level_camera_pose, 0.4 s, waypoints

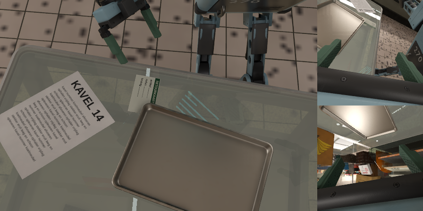R -21 811 561, 48 67 -57, 65 16 74, 110. L 457 851 472, -91 38 19, 11 -23 97, 110. Camera 1949, 3 90 44, 100 -3 0
R495703390548567443565516574110 L614713368409538519511477597110

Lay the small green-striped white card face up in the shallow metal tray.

R506708373547579460533526591110
